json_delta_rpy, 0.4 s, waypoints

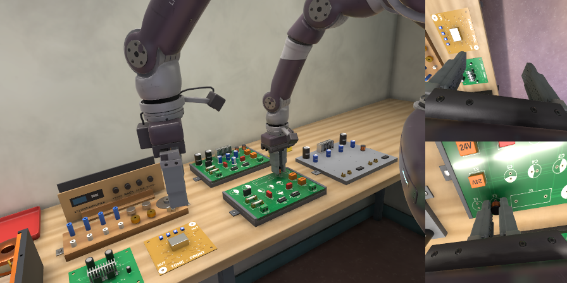R 454 -292 36, 0 1 -100, 57 82 1, 15. L 494 178 235, 0 0 -100, -59 81 0, 94. Base. Camera 205 538 482, 47 -81 -36, -88 -46 -11

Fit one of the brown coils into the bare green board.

{"right": {"position": {"x": 0.2, "y": -0.1, "z": -6.6}, "grip": 0.00}, "left": {"position": {"x": 0.2, "y": 0.0, "z": -0.1}}, "base": {"forward": 0.1, "left": 0.0, "turn_left": 0.0}}
